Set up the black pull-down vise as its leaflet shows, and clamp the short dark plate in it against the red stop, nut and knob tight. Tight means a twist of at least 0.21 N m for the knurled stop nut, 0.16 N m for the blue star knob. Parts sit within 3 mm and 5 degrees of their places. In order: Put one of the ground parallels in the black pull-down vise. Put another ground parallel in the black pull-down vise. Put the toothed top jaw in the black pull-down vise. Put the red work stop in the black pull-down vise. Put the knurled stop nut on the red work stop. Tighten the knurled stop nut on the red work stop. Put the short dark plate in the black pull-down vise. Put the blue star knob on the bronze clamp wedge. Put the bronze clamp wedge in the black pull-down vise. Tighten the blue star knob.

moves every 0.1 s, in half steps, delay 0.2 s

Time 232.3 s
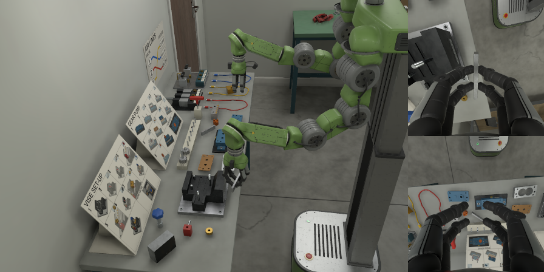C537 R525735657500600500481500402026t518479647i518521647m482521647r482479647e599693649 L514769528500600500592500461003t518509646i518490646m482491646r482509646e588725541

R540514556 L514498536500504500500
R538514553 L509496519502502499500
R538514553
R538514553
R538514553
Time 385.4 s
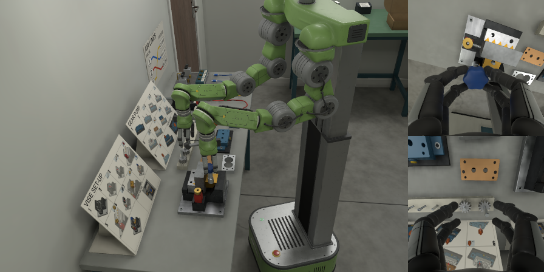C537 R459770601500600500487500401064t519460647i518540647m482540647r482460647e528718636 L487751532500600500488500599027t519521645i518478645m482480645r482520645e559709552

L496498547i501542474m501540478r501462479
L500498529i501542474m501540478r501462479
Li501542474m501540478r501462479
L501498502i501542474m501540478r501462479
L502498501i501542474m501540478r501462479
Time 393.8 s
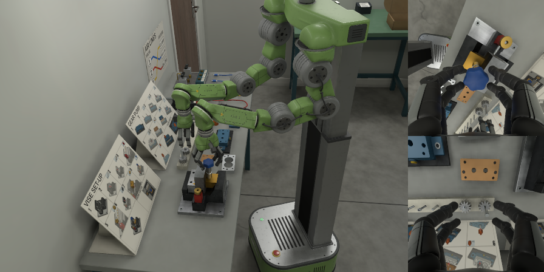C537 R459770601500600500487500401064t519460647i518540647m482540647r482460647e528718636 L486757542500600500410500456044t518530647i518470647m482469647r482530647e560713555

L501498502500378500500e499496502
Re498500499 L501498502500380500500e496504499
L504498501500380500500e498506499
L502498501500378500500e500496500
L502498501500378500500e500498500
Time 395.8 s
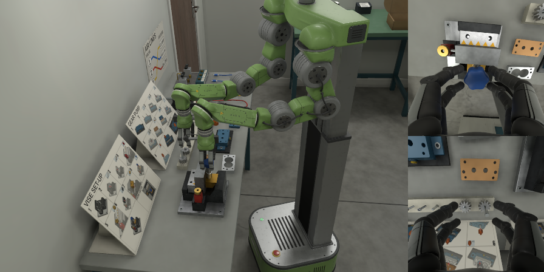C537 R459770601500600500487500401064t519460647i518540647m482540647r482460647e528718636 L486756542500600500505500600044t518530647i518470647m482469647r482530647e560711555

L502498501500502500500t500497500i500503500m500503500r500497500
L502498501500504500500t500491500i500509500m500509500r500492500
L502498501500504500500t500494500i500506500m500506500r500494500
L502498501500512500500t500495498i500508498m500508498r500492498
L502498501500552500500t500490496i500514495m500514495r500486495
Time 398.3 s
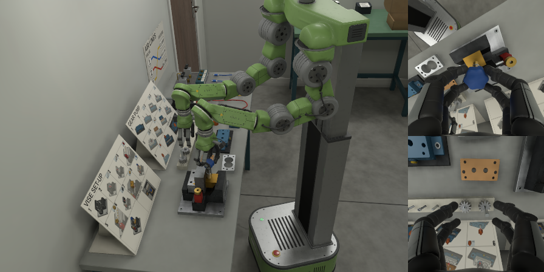C537 R459770601500600500487500401064t519460647i518540647m482540647r482460647e528718636 L486756542500600500433500426027t519521645i518478646m482479645r482521645e559715555

L502498501500622500500e496502499
L502498501500624500500
L502498501500616500500
L502498501499574502500
L502498501499530502500
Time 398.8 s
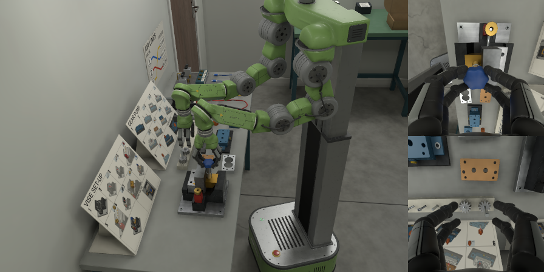C537 R459770601500600500487500401064t519460647i518540647m482540647r482460647e528718636 L486756542501600500407501537027t519521645i518478646m482479645r482521645e558717555

hold
Lt499492497i501514495m501512496r501488496
L502498501500498500500t499494498i501511496m501509497r501491497
Lt500498499i500504499m500503499r500497499
Lt501500500i500499500m500499500r500499500
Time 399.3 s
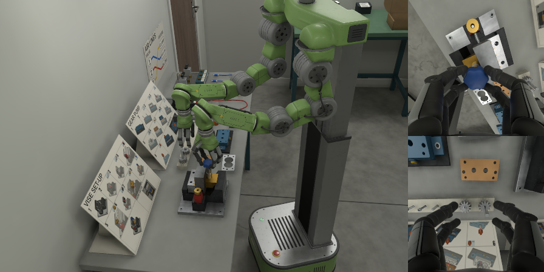C537 R459770601500600500487500401064t519460647i518540647m482540647r482460647e528718636 L486756542500600500418500557028t519522646i518478646m482479646r482522645e559718555

L502498501500498500500t500501500r500501500
Lt500501500i500499500m500499500r500501500
L502498501500496500500t500502500i500498500m500498500r500502500
L502498501500488500500t500505500i500495500m500495500r500505500
L502498501500450500500t499506500i500494500m500493500r500507500
L502498501500408500500m500495501r500506501
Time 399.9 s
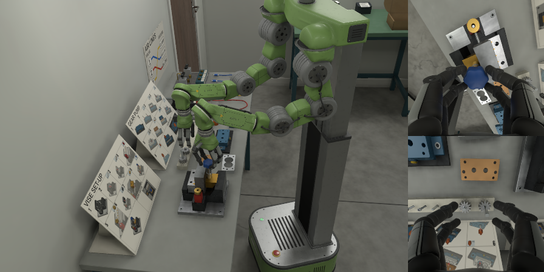C537 R459770601500600500487500401064t519460647i518540647m482540647r482460647e528718636 L486756542500600500416500554034t520525646i518475646m482476646r482524646e558717555

L502500501498384499500t499502501r500503501
L504500501498378499500
L502498501499378502500
L502498501499378502500e502492501
L502498501500380500500e498500499
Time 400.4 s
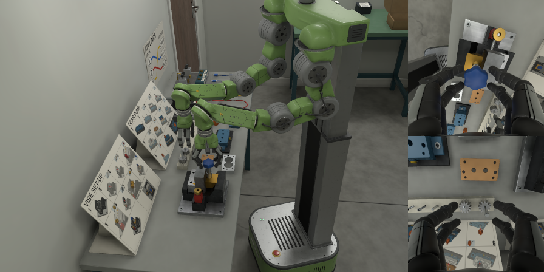C537 R459770601500600500487500401064t519460647i518540647m482540647r482460647e528718636 L486756542500600500404500470045t518530647i518469646m482470647r482531647e560712555

L501500502500380500500e498504499
L502498501500380500500e498500499
L502500501500378500500e498500499
L502498501500378500500e496498499
L503498503500380500500e498500499
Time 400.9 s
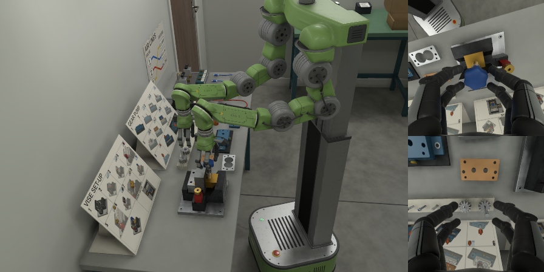C537 R459770601500600500487500401064t519460647i518540647m482540647r482460647e528718636 L486756542500600500471500404045t518530647i518469646m482470647r482531647e560712555

L503498503500378500500e500500500
L502498501500378500500e500500500
L502500501500378500500e498500499
L502500501500380500500e496502499
L502498501500380500500e498504499
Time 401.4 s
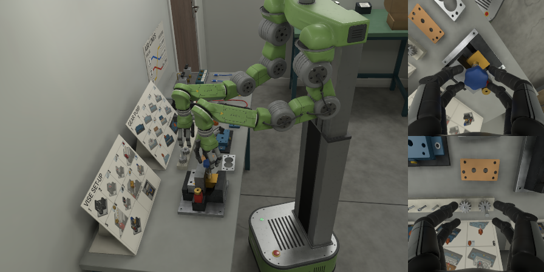C537 R459770601500600500487500401064t519460647i518540647m482540647r482460647e528718636 L486756542500600500578500438045t518530647i518469646m482470647r482531647e560711555

L502498501499378502500e500500500
L502498501499378502500e500498500
L504498501500378500500e500500500
L504498501500378500500e498504499
L502498501500378500500e498500499
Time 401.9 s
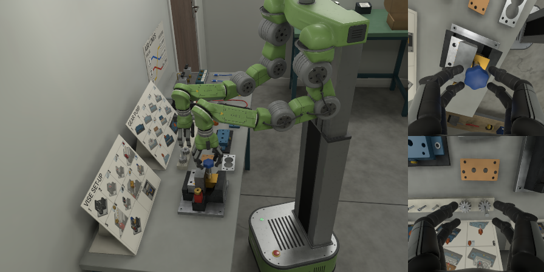C537 R459770601500600500487500401064t519460647i518540647m482540647r482460647e528718636 L486756542500600500592500540045t518530647i518469646m482470647r482531647e560711555

L501498502500380500500e498498499
L502498501500388500500e498500499
L502500501500428500500
L502500501498470499500
hold
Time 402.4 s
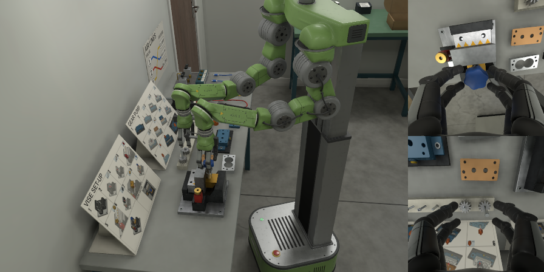C537 R459770601500600500487500401064t519460647i518540647m482540647r482460647e528718636 L486756542500600500520500598045t518530647i518469646m482470647r482531647e560711555

L501498502499500502500
hold
hold
L504498501500502500500t500497500i500502501m500503500r500497500
Lt500491500i500508501m500509500r500491500
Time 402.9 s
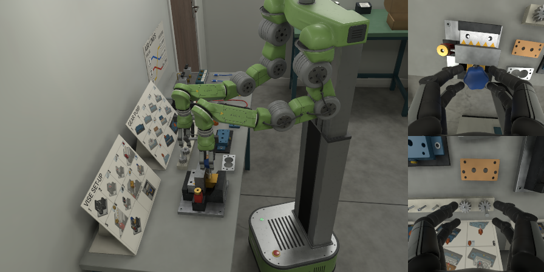C537 R459770601500600500487500401064t519460647i518540647m482540647r482460647e528718636 L486756542500600500507500600045t518530647i518469646m482470647r482531647e560711555

L502498501500504500500t500489500i500511500m500512500r500488500
L502500501500512500500t500497499i500503499m500503499r500497499
L502500501500550500500t500494497i500509497m500509497r500491497
L502500501500592500500t500488495i500516494m500517493r500483493
L502498501500616500500t500484494i500521492m500522491r500478491
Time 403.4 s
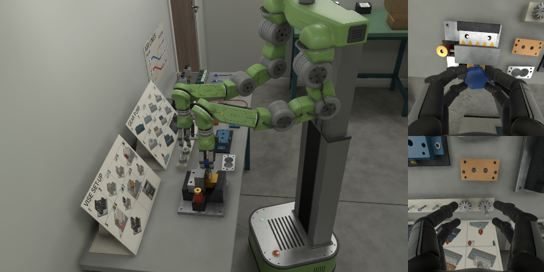C537 R459770601500600500487500401064t519460647i518540647m482540647r482460647e528718636 L486756542500600500515500599032t518523647i518476647m482477647r482524647e560712555

L502498501500620500500t500485495m500521492r500480492
L502498501500622500500r500480493e494506498
L502498501500622500500i500519493
L502498501500622500500e494498498
Re498498499 L502498501500620500500e496494499
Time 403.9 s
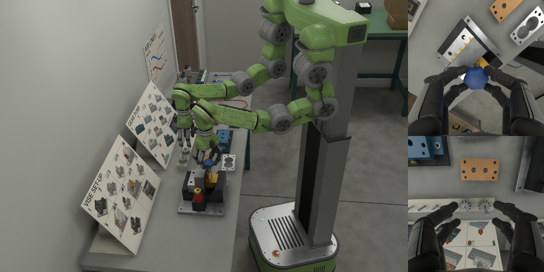C537 R459770601500600500487500401064t519460647i518540647m482540647r482460647e528718636 L486757542500600500592500538027t519521646i518478645m482479646r482521645e559715555

L502498501500620500500
L502498501500620500500
L502498501498622499500
L502498501498622499500
L502498501500622500500
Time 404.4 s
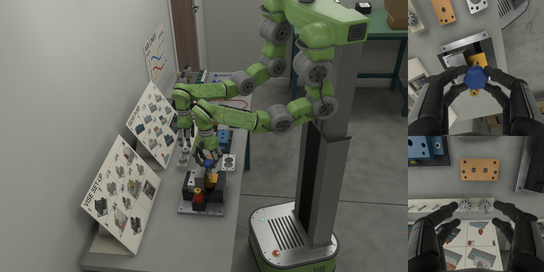C537 R459770601499600500487500401064t519460647i518540647m482540647r482460647e528718636 L486757542500600500578500437027t519521646i518478645m482478646r482521646e559717555

L502498501500620500500
L502498501500620500500
L502498501500620500500
L502498501500620500500
L504498501500620500500
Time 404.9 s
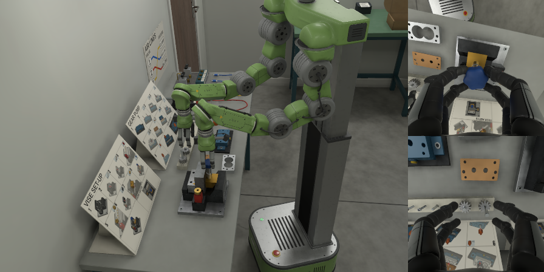C537 R459770601500600500487500401064t519460647i518540647m482540647r482460647e528718636 L486757542500600500491500400027t519521646i518478645m482478646r482521646e558721554

L504498501500622500500
L502498501500620500500
L502498501500620500500
L502498501500620500500
L502498501500622500500
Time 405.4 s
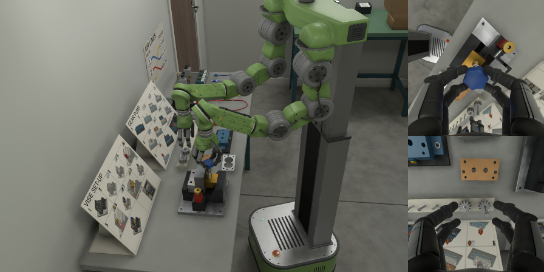C537 R459770601500600500487500401064t519460647i518540647m482540647r482460647e528718636 L486757542500600500408500461027t519521646i518478645m482478646r482521646e557722554

L502498501500614500500
L502498501500574500500
hold
hold
hold
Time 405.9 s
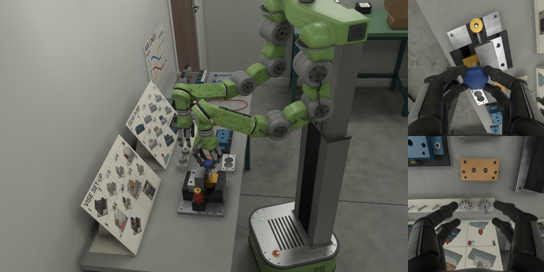C537 R459770601500600500487500401064t519460647i518540647m482540647r482460647e528718636 L486757542500600500415500552027t519521646i518478645m482478646r482521646e557722554

Lt499493498i501510497m501511497r501490497
Lt500499500i500501500m500501500r500499500
Re498502499 Lt500501500i500499500m500499500r500501500e502492501
L502498501500498500500t500501500i500499500m500499500r500501500
L502498501500496500500t500502500i500498500m500499500r500502500
Re498502499 L502498501500488500500t500502500i500498500m500498500r500502500e502492501
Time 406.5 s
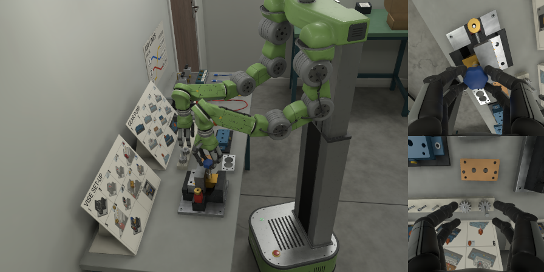C537 R459770601500600500487500401064t519460647i518540647m482540647r482460647e528718636 L486757542500600500415500553031t519523646i518476646m482476646r482523646e557721554

L504498501500450500500t500506500i500494500m500494500r500506500
L504500501500410500500m500493500r500506500
L502500501499386502500i500497500m500496500
L502498501498382501500
L502498501500382500500t499501500
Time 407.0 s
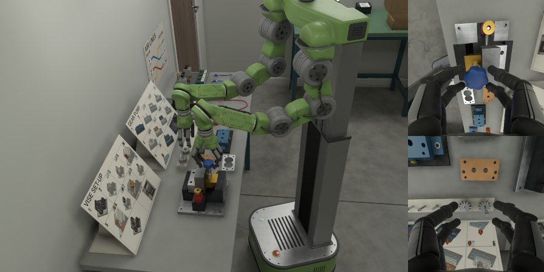C537 R459770601500600500487500401064t519460647i518540647m482540647r482460647e528718636 L486757542500600500400500501043t519529646i518470646m482470646r482529646e559717555

L502498501500382500500
L502498501500380500500
Re498502499 L501498502500382500500e502484501
L503500503500382500500e498498499
L502498501499382502500
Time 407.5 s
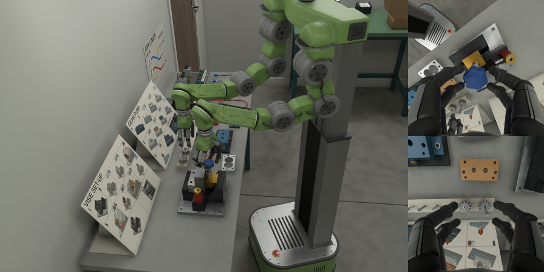C537 R459770601500600500487500401064t519460647i518540647m482540647r482460647e528718636 L486757542500600500442500419044t518530646i518470646m482470646r482530646e560712555

Re498494499 L502498501500382500500e498502499
L502498501500380500500
L502498501500380500500e498498499
L504500501500382500500e498502499
L504500501500382500500e498504499
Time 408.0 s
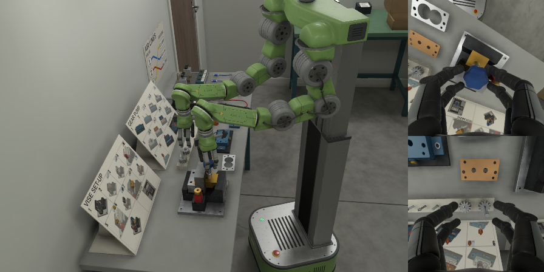C537 R459770601500600500487500401064t519460647i518540647m482540647r482460647e528718636 L486757542500600500552500415044t518530646i518470646m482470646r482530646e560710555

L502498501500382500500e498500499
L502498501500380500500e496500499
L502500501500380500500e496502499
L502498501500382500500e496502499
L501498502499382502500e500498500
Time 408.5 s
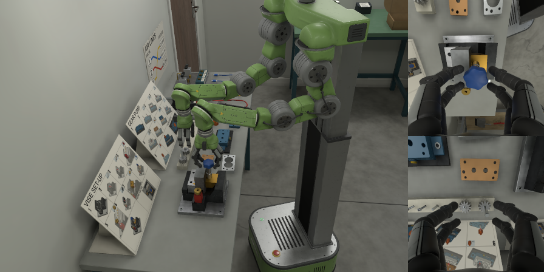C537 R459770601500600500487500401064t519460647i518540647m482540647r482460647e528718636 L486757542500600500600500504044t518530646i518470646m482470646r482530646e560711555

L501498502499382502500e500500500
L504498501500380500500e498500499
L504500501500380500500e496500499
L502498501500388500500e498500499
L502500501500428500500
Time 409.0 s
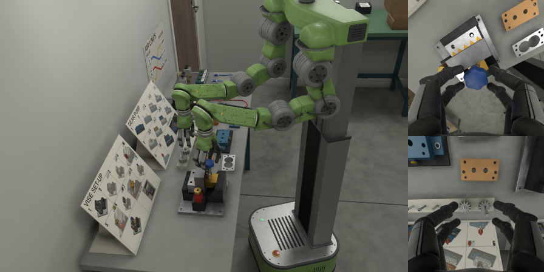C537 R459770601500600500487500401064t519460647i518540647m482540647r482460647e528718636 L486757542500600500554500584044t518530646i518470646m482470646r482530646e560711555

L502498501
hold
hold
Lt500498500i500502500m500502500r500498500
L502498501500502500500t500492500i500507500m500508500r500492500
L502500501500504500500t500489500i500511500m500511500r500489500
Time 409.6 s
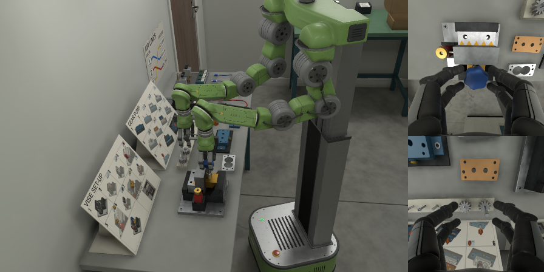C537 R459770601500600500487500401064t519460647i518540647m482540647r482460647e528718636 L486757542500600500515500599044t518530646i518470646m482470646r482530646e560711555

L502500501500512500500t500499500i500502500m500502500r500498500
L502498501500552500500t500496498i500507498m500508498r500492498
L502500501500594500500t500490496i500515495m500515495r500485495
L502498501500618500500t500485495i500521493m500520493r500479493
L502498501500624500500i500520493m500519493r500480493
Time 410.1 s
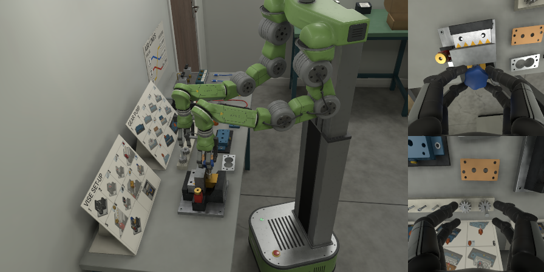C537 R459770601500600500487500401064t519460647i518540647m482540647r482460647e528718636 L486757542500600500539500592031t518523646i518477646m482477646r482523646e560711555

L502498501500624500500i500519493
L502498501500624500500e496506499
L502498501500624500500
Re498500499 L502498501500624500500e498498499
L502498501500624500500
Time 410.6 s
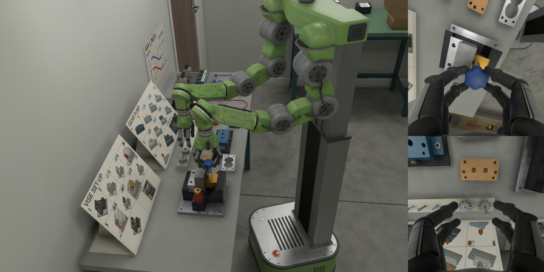C537 R459770601500600500487500401064t519460647i518540647m482540647r482460647e528718636 L486757542500600500600500497028t519522646i518478646m482479646r482522646e559715555

L502498501500622500500
L502498501500624500500
L502498501500624500500
L502498501500624500500
L502498501500624500500
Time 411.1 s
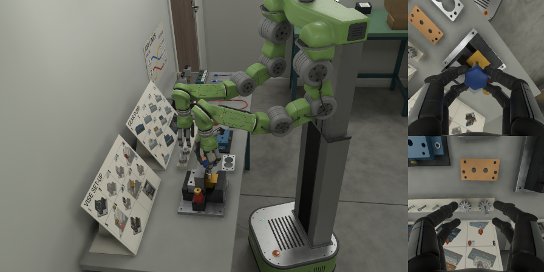C537 R459770601500600500487500401064t519460647i518540647m482540647r482460647e528718636 L486757542500600500551500414028t519522646i518478646m482479646r482522646e559718555

L502498501500624500500
L502498501500622500500
L502498501500622500500
L502498501500624500500
L502498501500624500500
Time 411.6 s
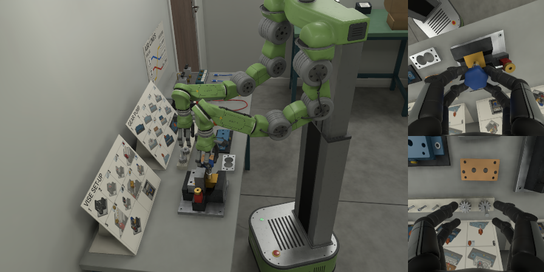C537 R459770601500600500487500401064t519460647i518540647m482540647r482460647e528718636 L486757542500600500438500422028t519522646i518478646m482479646r482522646e557722554

L502498501500622500500
L502498501500622500500
L502498501500624500500
L502498501500624500500
L502498501500616500500
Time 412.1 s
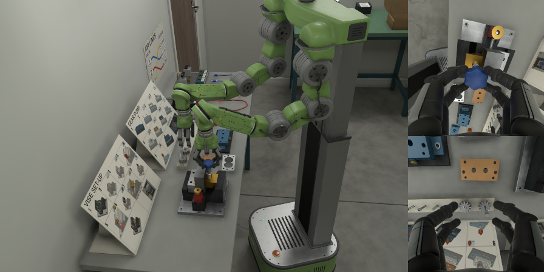C537 R459770601500600500487500401064t519460647i518540647m482540647r482460647e528718636 L486757542500600500400500509028t519522646i518478646m482479646r482522646e557722554

L502498501500574500500
L502498501500530500500
hold
hold
Lt500491497i500515495m500514495r500485495
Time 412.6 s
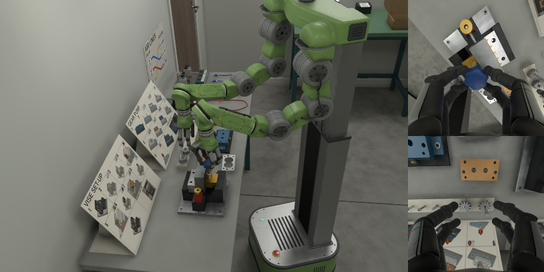C537 R459770601500600500487500401064t519460647i518540647m482540647r482460647e528718636 L486757542500600500428500569028t519522646i518478646m482479646r482522646e557722554

Lt500497499i500505499m500505499r500495499
Lt500501500i500499500m500499500r500501500
L502498501499498502500t500501500i500499500m500499500r500501500
L502498501499496502500t500502500i500499500m500499500r500502500
L502498501500488500500t500502500i500498500m500498500r500502500
L502500501500450500500t500505500i500495500m500494500r500505500
L502500501500408500500i500494500m500493500r500506500
L502500501500386500500m500495500r500504500
